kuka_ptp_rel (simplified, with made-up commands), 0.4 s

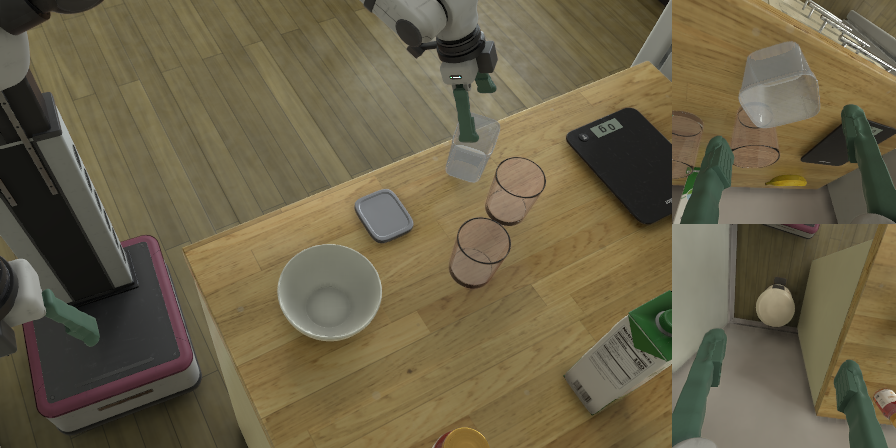R joints 101 -4 18 -158 111 -150, 522 72 286, 0 0 -100, 0 100 0, 100. L joints -19 92 69 90 -51 23, 292 745 135, 29 30 -91, -72 70 0, 100. Torso joints 841. Camera 837 234 888, -48 24 -84, 38 92 5

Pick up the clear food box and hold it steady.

R: PTP_REL {A1 0.90, A2 -0.03, A3 -1.96, A4 0.16, A5 -1.05, A6 -0.33}
L: PTP_REL {A1 7.16, A2 -6.29, A3 -3.87, A4 -6.91, A5 -3.82, A6 -2.43}
